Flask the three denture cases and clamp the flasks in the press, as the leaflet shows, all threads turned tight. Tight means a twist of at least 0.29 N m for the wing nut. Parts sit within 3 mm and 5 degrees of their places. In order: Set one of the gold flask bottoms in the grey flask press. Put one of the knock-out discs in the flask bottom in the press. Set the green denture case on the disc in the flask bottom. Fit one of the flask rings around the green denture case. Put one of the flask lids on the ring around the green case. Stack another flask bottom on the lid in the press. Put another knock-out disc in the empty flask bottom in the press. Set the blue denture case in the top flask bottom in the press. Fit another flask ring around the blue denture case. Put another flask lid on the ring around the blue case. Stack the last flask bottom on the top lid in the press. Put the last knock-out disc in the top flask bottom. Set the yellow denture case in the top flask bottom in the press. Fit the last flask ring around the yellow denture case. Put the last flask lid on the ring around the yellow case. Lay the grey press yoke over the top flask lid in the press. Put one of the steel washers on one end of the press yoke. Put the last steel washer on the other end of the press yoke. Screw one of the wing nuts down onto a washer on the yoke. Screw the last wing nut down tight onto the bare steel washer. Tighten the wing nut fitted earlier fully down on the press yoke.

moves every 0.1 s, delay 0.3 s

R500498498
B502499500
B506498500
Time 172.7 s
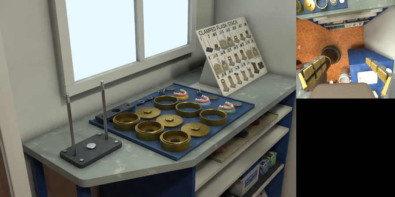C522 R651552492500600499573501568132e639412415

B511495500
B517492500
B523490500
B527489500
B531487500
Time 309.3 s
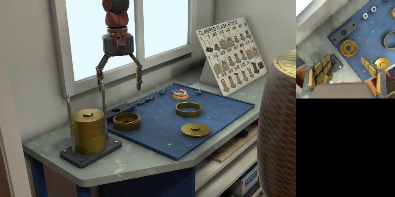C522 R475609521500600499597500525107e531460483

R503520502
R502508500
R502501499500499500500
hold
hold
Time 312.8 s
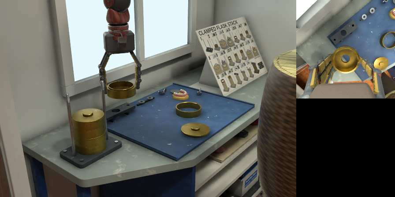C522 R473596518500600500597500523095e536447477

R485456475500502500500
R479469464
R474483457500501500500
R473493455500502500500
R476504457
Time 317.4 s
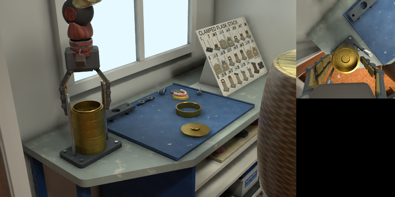C522 R451603485500600500599500516103e522456461

R509450512500505500460
R515461522500510500460
R521476533499515500500
R526492541499519499460
R528503545500521499462
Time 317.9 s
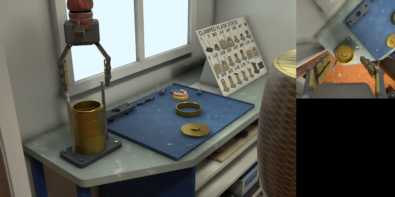C522 R454581488499600500599501511102e531441460

R528509544500522500500
R528512543500523500500
R528515542501524500500
R527517542501524500500
R527517542501525500500
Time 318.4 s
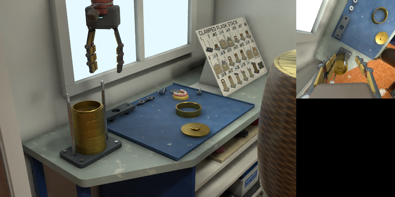C522 R468581510499600499596500473063e538441472

R527517543500526500500
R527518543500526500500
R527518542501526500500
R527518542501527500500
R527517542501527500500
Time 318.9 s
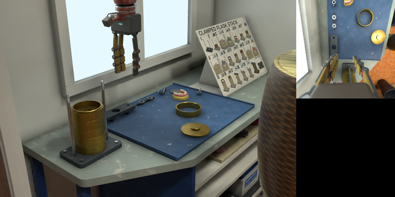C522 R483591533499600499573500432054e542448487

R527517542501526500500
R526517542501526500500
R526518542500525500500
R526518542500525500500
R527518542501524500500
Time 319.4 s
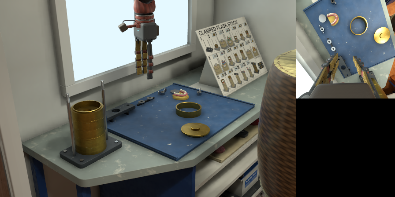C522 R497601555500600500532500405054e548457501

R527517541501523500500
R527517541501522500500
R526517542501521500500
R525519539501520500500
R523519537501518500500
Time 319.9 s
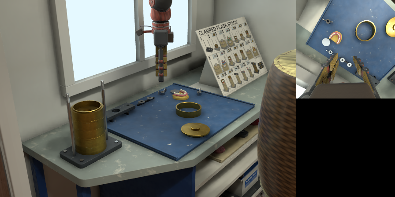C522 R512612578500600499486499401054e555470515

R518519528501513500500
R511515517502507500500
R505509506
R501502500
hold
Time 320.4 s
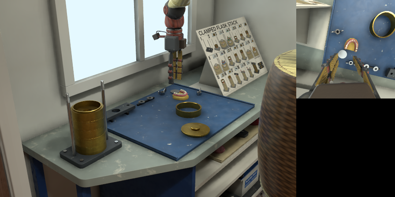C522 R524623597500600499456499410054e561485525

R500498498
hold
hold
hold
R499498497
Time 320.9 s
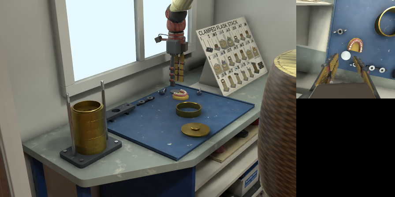C522 R525625598500600500455500411054e561486525

hold
hold
hold
R500503498
R499510498
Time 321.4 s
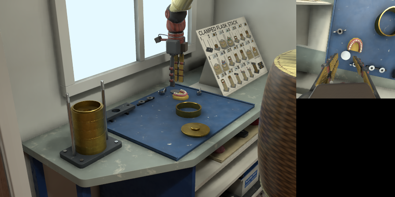C522 R525625598500600500455500411054e561486525

R499516498
R499517499
R500513498
R500508498
hold
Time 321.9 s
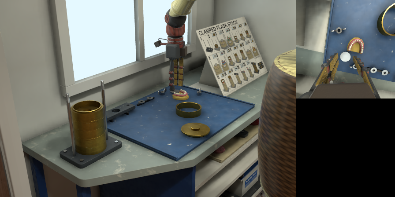C522 R524632598500600500455500411054e560492526

R500499498500500500460
R500497499500500500460
R500498499500500500460
hold
hold
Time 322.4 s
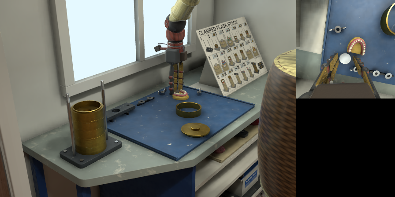C522 R524634598500600500455500411054e560494527

R501498498
R501498498500500500460
R500498498500500500460
R500498498
hold
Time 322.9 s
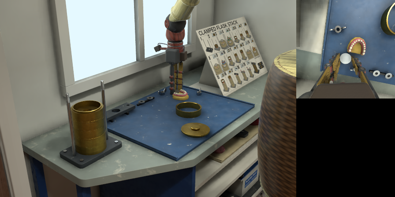C522 R524634598500600500455500411041e560494527

R500497498
R500490498
R500480498
R499465497500495500500
R497455491500489500500
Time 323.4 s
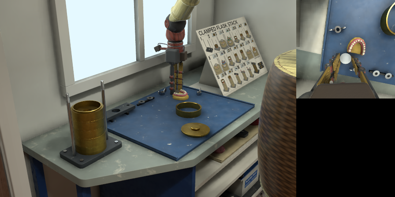C522 R524633597500600500455500411040e560493526

R490455480500484500500
R482463467500481500500
R476472459500479499500
R473477456499478499500
R473480454499477500500
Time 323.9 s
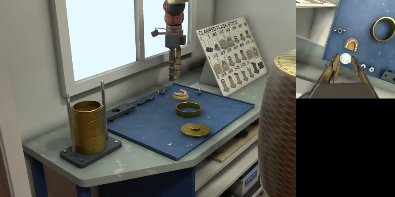C522 R520614590499600501476500403040e559474519

R474480454499477500500
R474480454499476500500
R474479455499475500500
R474480455500475500500
R474480455500474500500
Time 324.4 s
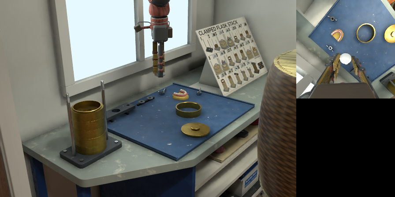C522 R504603567500600500519501402040e551459505

R474480455499474500500
R474480456499474500500
R475480456499474500500
R475480455499474500500
R475479455499475500500
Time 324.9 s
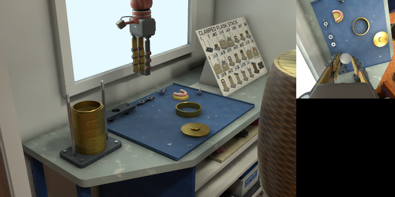C522 R489593543500600501563501422040e545449490

R475479456500475500500
R475479456500475500500
R475480456499476500500
R475482456499477500500
R474483456499478501500
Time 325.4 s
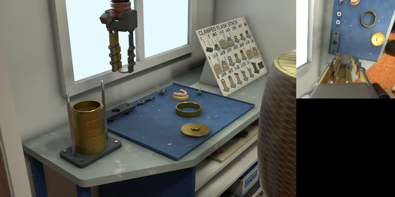C522 R474583519500600501592500460040e540442475

R474487454499479501500
R474493454500480500500
R476505457500481500500
R479516463499484500500
R487530477499490501500
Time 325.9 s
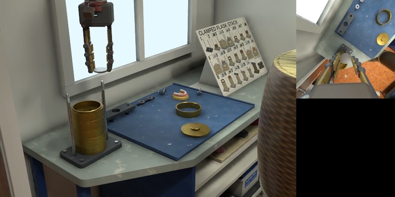C522 R458576495500600501600500500040e534440462

R495539491
R501534499
R503522501
R502509501
hold
